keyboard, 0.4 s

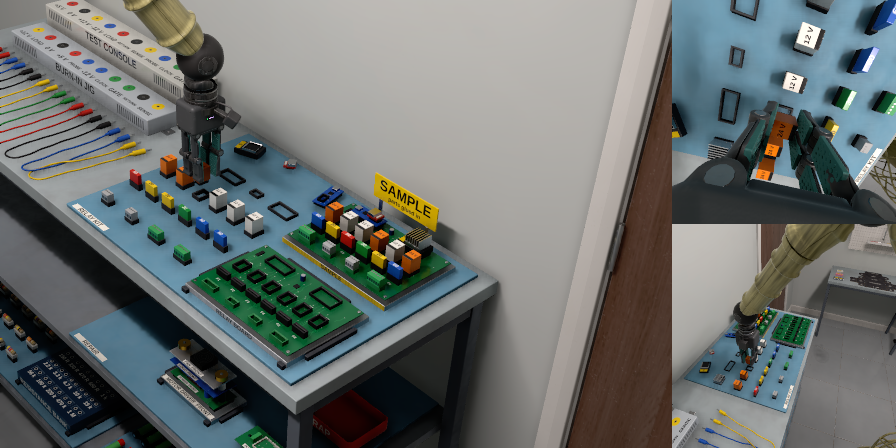R -198 1066 1757, 0 100 -1, -72 0 -69, 27. Base. Camera 1147, 3 56 83, 100 -6 0

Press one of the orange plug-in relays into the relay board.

> d36 r25 s59 x26
